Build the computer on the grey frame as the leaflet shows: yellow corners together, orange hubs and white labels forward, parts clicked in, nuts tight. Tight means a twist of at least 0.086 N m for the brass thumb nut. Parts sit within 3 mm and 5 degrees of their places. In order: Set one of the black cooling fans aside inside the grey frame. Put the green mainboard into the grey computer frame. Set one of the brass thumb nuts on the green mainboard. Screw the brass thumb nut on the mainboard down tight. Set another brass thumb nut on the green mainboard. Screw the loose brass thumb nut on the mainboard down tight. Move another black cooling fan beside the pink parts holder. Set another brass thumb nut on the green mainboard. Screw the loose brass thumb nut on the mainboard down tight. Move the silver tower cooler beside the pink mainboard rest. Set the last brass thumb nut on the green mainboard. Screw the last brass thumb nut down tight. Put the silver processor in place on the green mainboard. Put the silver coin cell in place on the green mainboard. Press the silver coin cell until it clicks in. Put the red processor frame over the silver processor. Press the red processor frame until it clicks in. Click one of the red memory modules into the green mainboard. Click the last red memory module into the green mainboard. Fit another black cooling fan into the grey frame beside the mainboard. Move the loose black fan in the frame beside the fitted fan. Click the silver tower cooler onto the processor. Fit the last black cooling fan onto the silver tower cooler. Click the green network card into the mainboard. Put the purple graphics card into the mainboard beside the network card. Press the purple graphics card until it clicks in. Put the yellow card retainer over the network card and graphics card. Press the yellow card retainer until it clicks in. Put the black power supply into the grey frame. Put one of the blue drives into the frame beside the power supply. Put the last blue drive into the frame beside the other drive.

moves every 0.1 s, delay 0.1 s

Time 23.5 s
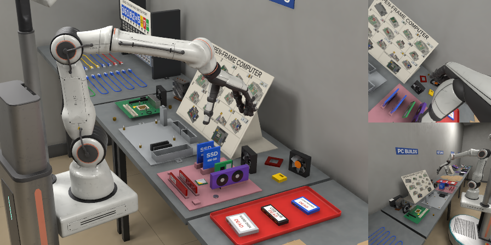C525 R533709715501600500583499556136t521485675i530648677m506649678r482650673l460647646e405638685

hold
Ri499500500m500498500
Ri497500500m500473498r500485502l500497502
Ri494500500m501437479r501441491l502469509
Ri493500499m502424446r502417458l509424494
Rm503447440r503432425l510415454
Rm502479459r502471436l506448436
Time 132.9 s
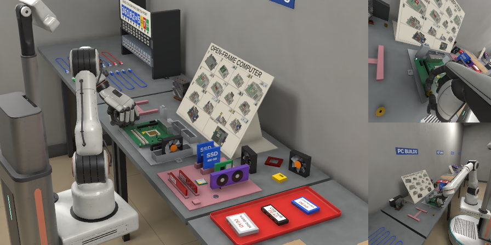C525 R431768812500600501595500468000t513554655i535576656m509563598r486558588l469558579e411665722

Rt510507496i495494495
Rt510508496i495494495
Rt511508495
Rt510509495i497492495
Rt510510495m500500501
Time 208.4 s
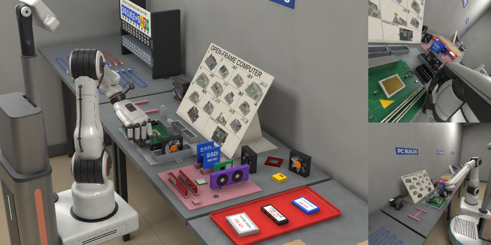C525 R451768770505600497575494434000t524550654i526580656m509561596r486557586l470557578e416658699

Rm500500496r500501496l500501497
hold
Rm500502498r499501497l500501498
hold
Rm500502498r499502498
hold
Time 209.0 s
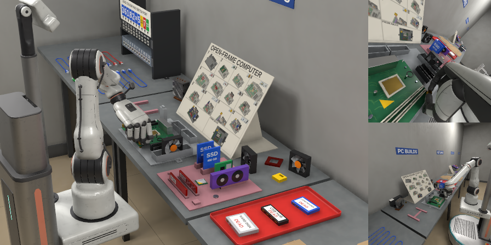C525 R451768770505600497575494434001t524550654i526580657m509563590r485559580l469560573e416658699

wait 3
Rt501504498i501496498m500500502r500499501l500500501
Rt500496500i500504500m500500503r500499503l500499502
Rt498495500i501505500m500499504r500499503l501499503
Rt494497500i505503500m500499504r500500503l501499503
Rt490502500i510498500r500500503l501500503
Rt488506500i511495500m500500502
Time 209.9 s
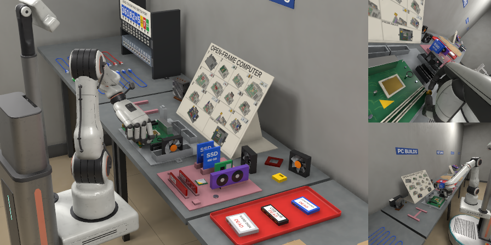C525 R451768770505600497575494434007t522545654i528585657m509563593r486559583l469558576e416658698

Rt492507500i507494500m500500502r500500502l501500502
Rt499507499i501493499m500500502
Rt506509498i496491497r500499501
Rt508510497i493489495m500500501r500499501
Rt509507498i495493496m500500501l500500501
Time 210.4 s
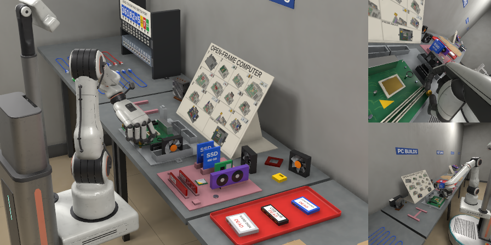C525 R451768770505600497575494434000t513554653i537575656m509563596r486559586l469558578e416658698

Ri495493496r500500501
Rt509506497i496493496m500500501
Rt509506496i495493495
Rt510507496i495493495
Rt510508496i495493495
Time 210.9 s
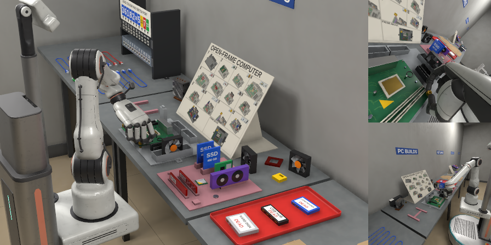C525 R451768770505600497575494434000t516553654i534577657m509563598r486558587l469558579e416658698

Rt510509495
Rt509510495i498491495m500500501
hold
Rt503499500i498501500r500500501
Rt502496500i499504500
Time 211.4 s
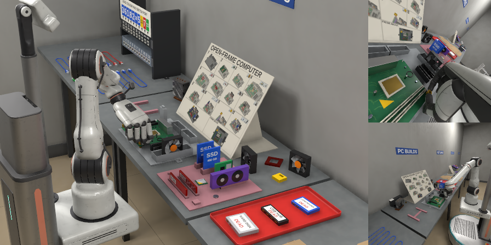C525 R451768770505600497575494434000t524550654i526580657m509563598r486558587l469558579e416658698

Rt501495500i500505500l501499501
Rt497497499i503503499
Rt490501500i508500500
Rt486505500i511496500
Rt488506500i510494500
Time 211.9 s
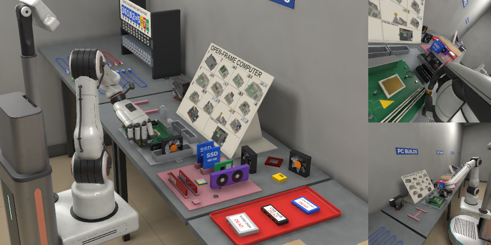C525 R451768770505600497575494434007t521545654i529585657m509563599r486558589l469557580e416658698

Rt496507499i504493499
Rt504509498i498491497
Rt508511497i494489496
Rt509507498i494492496
hold
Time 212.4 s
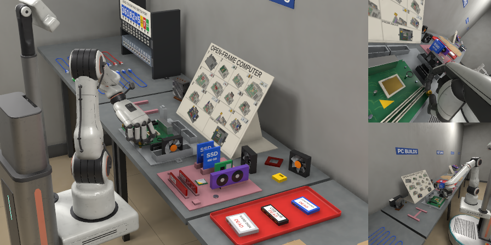C525 R451768770505600497575494434000t513555654i537575656m509563599r486558589l469557580e416658698

Rt509506497
Rt509506497i496493496
Rt510507496i495493495
Rt511507496i495493495
Ri495492495
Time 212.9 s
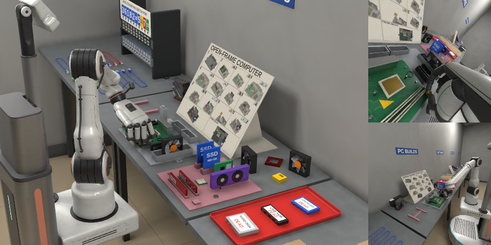C525 R451768770505600497575494434000t516552654i533577657m509563599r486558589l469557580e416658698

Rt510509495
Ri499491495
Rt504500500i499501500
Rt502497500i499503500
Rt501496500i499505500
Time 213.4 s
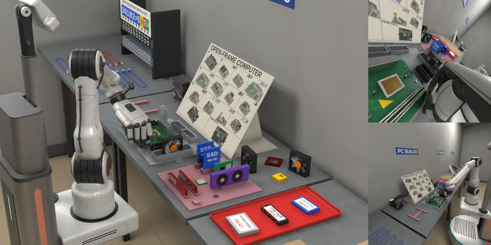C525 R451768769505600497575494434001t524549654i526581657m509563599r486558589l469557580e416658698

Rt499497499i501503499
Rt493499499i506501499
Rt488503500i510497500
Rt488506500i512494500
Rt493507500i507494500
